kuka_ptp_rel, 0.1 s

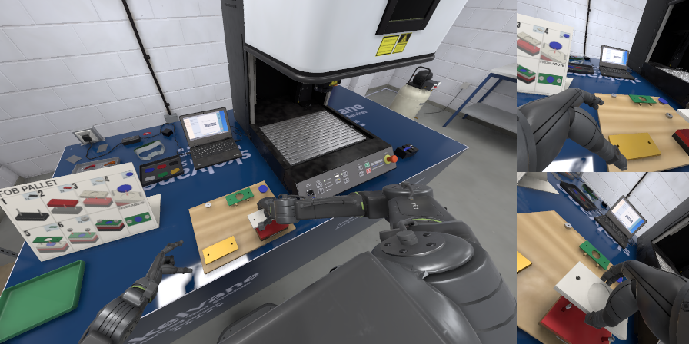R joints 30 59 -70 124 11 -65 75, 416 -207 110, 0 0 -100, 100 0 0, 53, tips 13 7 105, 20 72 105, 5 73 105, -9 35 47, -18 36 43. L joints -9 47 -34 120 16 -22 82, 389 102 127, 11 -78 -61, -99 -14 0, 81, tips 13 11 103, 20 -89 104, 5 -89 105, -9 -34 56, -18 -32 50. Torso joints 913. Base. Head -26 47. Camera 124 -35 723, 61 -30 -73, -44 -90 0

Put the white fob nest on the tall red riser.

R: PTP_REL {A1 -1.03, A2 0.91, A3 -0.12, A4 0.15, A5 -1.03, A6 0.97, A7 0.71}
R: GRIP(37.8)
